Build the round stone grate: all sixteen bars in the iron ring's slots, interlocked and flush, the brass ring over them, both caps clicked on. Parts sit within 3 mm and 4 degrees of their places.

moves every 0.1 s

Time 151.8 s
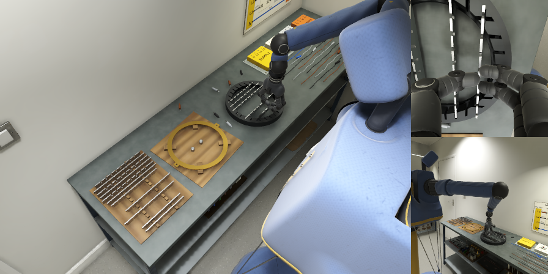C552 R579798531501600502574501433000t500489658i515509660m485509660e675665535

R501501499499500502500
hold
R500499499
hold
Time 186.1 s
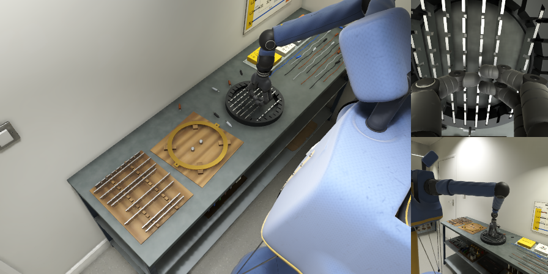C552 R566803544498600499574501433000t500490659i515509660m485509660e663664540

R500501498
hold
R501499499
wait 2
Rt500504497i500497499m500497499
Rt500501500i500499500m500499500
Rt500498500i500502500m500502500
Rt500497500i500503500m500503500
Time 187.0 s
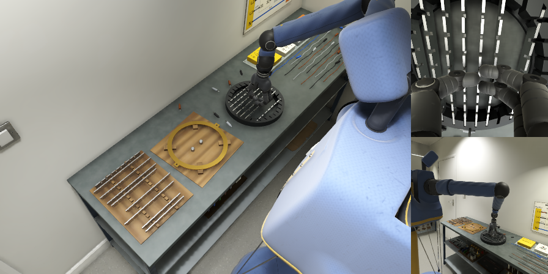C552 R566803544498600499574501432000t500489659i515509660m485509660e663665540

Rt500496500i500505500m500505500
hold
hold
hold
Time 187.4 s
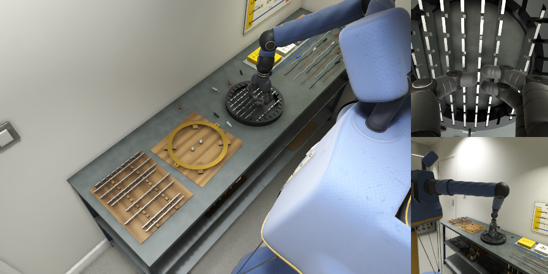C552 R566804544498600499574501432005t500485659i515513660m485513660e663665540

R499494498e503506500
R498485497
R489478492
R475475483500499499500
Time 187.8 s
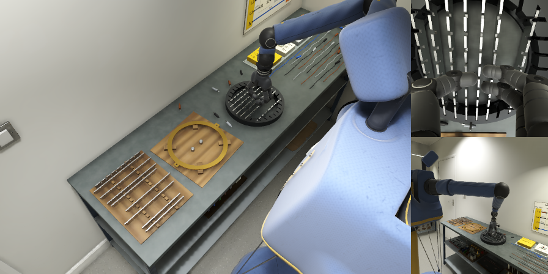C552 R564799543497600499574501432006t500485659i515514660m485514660e664665539

R462478475
R455485471
R453493469499500499500e448496510
R452497469
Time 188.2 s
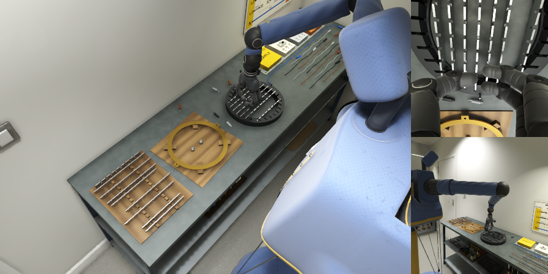C552 R547793532499600499574500433006t500485659i515514660m485514660e646662544

R452498469499500499500
R453498468
R453498468500500499500e444502502
R451498469e443499500
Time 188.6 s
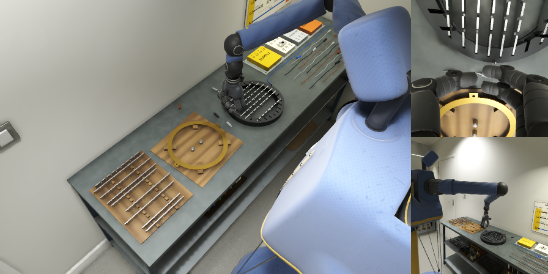C552 R527793519500600498574498433006t500485659i515514660m485514660e622663546

R451498469499500499500
R452499469
R452499469
R452498469500500500500e447503491
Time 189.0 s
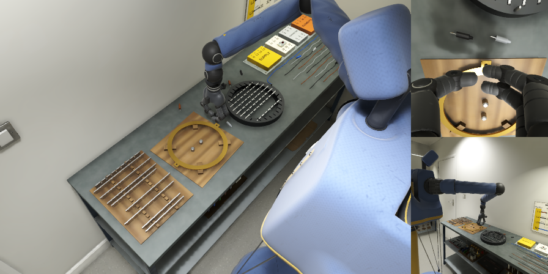C552 R506793507502600497574497433006t500485659i515514660m485514660e598664543

R452498469e446501488
R452498468500500500500
R452498468
R452498469500500499500
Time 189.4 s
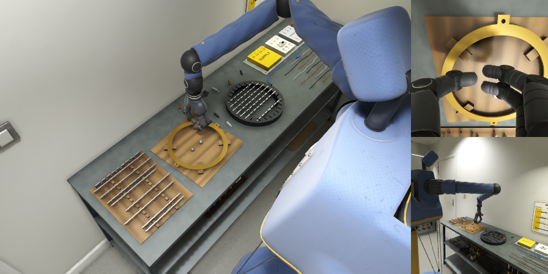C552 R486793494502600496574496433006t500485659i515514660m485514660e575664537

R452499469
R452499469499500500500e450503478
R452499469
R451498469500500500500
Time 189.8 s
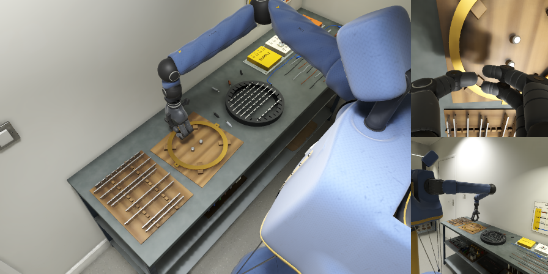C552 R466793481504600495574494433006t500485659i515514660m485514660e554666527

R451499468e451503469
R452499468500500499500
R452498469e450492463
R452498469e453493461
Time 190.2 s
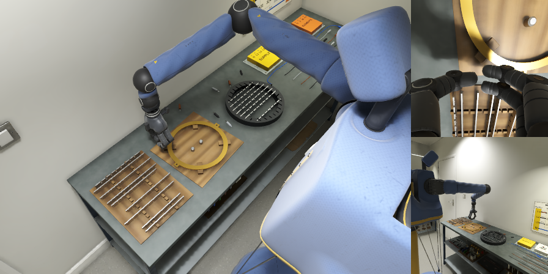C552 R446793468506600494574492433006t500485659i515514660m485514660e533665513

R451497469500500500500e455499459
R453500468e458509458
R452499469e459509456
R451499469500500501500e461510453
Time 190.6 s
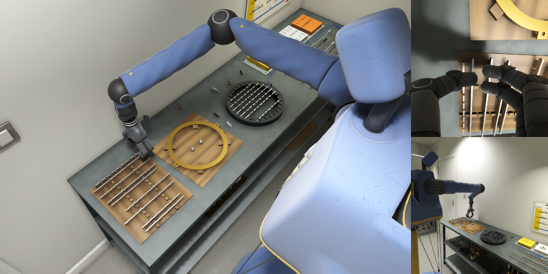C552 R425793456507600494574491433006t500485659i515514660m485514660e515666495

R453502469500500500500e460513448
R455505470e463515445
R463508475e469513450
R475511483500500501500e478515463
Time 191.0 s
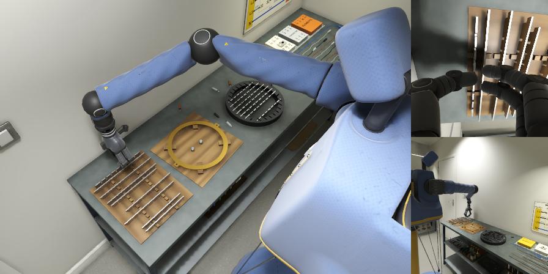C552 R407795444508599493573489433006t500485659i515514660m485514660e500670474

R487510491
R495504497
hold
hold
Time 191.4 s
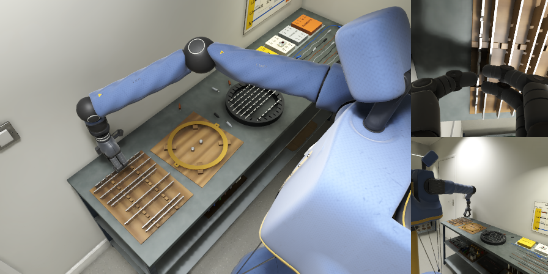C552 R403798442507599493573490433006t500485659i515514660m485514660e497673469

hold
hold
R501499499
R502500499
hold
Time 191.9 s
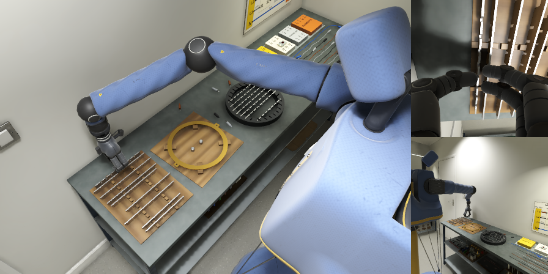C552 R403798442507600493574490433006t500485659i515514660m485514660e498673469

hold
hold
R501504499
R501510499
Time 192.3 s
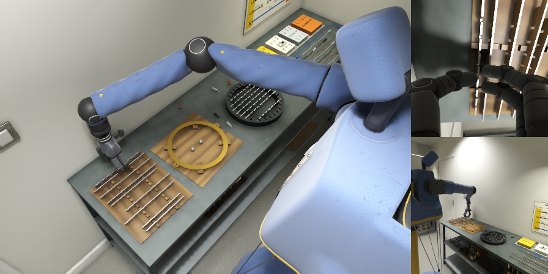C552 R403799442507600493574490433006t500485659i515514660m485514660e498673469

R501512499
R501510499
R501507500
R501505500
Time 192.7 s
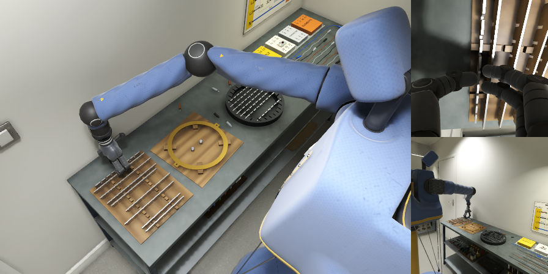C552 R403804442507600493574490433006t500485659i515514660m485514660e498676468

R500503500
R501501499
Rt500500499
hold
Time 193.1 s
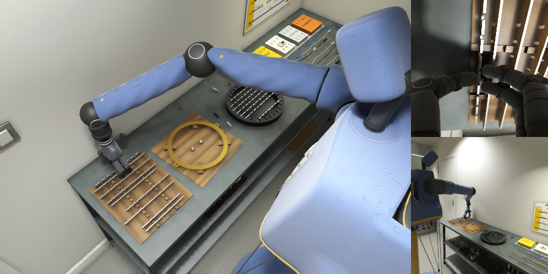C552 R403804442507600493574490433006t500485659i515513660m485513660e498677468

hold
Rt500505500i500496500m500496500
Ri500495500m500495500
Ri500495500
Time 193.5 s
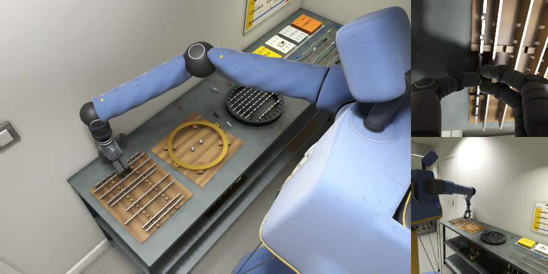C552 R403804442507600493574490433000t500489659i515510660m485510660e497677468

Rt500499500i500499500m500500501
Rt500501498i500499499m500499499
Rt500502498i500498499
Rm500498499
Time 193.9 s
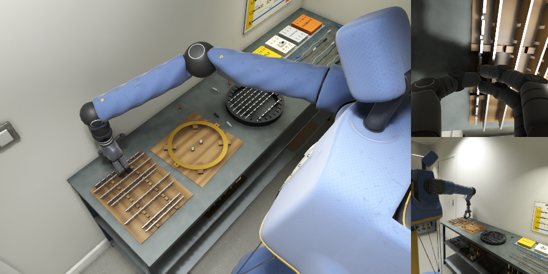C552 R403804442507600493573490433000t500489658i515509660m485509660e498677468

Rt500503499i500498499
Rm500498499
Rt500504498i500497498
Rm500497498
R500497499t500505497i500496498m500496498
R500494499
